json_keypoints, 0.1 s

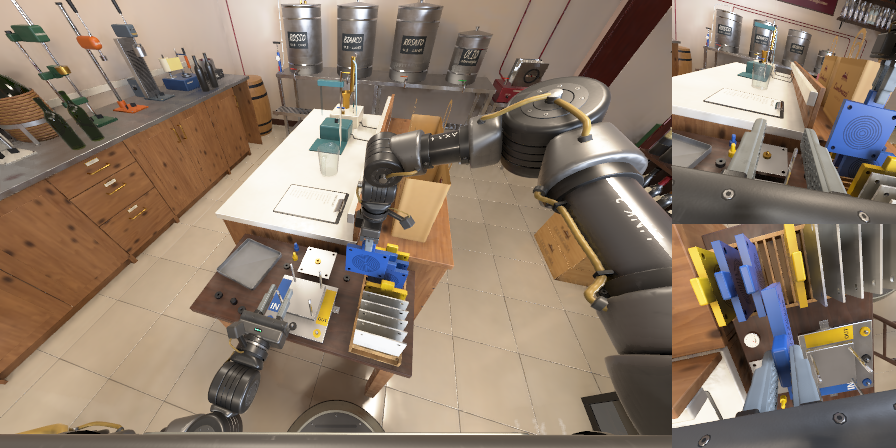R 544 -96 1105, 0 0 -100, -96 26 0, 13. L 410 145 1074, 96 -26 0, -26 -96 0, 36. Base. Head 0 46. Camera 132 1 1616, 70 0 -72, 0 -100 0
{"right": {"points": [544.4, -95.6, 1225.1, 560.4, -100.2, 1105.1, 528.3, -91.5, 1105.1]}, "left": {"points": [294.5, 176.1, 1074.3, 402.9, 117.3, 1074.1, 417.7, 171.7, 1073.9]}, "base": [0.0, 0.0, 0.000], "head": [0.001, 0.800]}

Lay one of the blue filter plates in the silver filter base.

{"right": {"points": [548.5, -47.5, 1258.9, 558.5, -49.2, 1138.9, 538.3, -46.3, 1138.9]}, "left": {"points": [294.0, 175.7, 1074.7, 402.4, 116.9, 1074.4, 417.2, 171.3, 1074.3]}, "base": [0.1, 0.0, 0.000], "head": [0.000, 0.800]}
